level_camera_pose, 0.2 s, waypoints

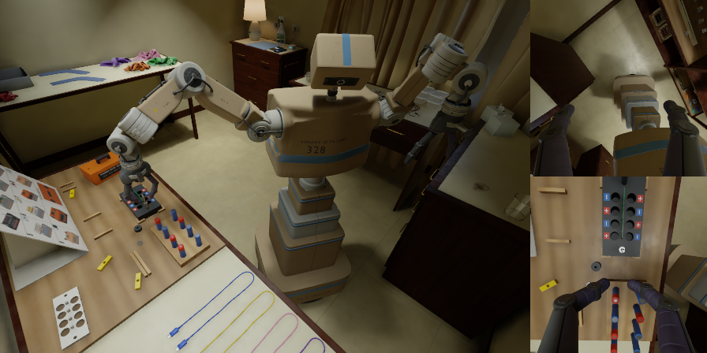R -393 621 631, -5 100 7, 71 -1 70, 25, tips 0 -21 146, 0 20 147. L 507 443 643, 0 100 0, -97 0 -25, 126, tips 0 75 146, 0 -74 147. Base. Camera 1556, 1 64 77, 100 -2 0
R402655408495600507571499570025t500500500i500500500 L627611411500600500403500475126t500500500i500500500 B500500500

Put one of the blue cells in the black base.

R409658399498600502571500570025i500501500
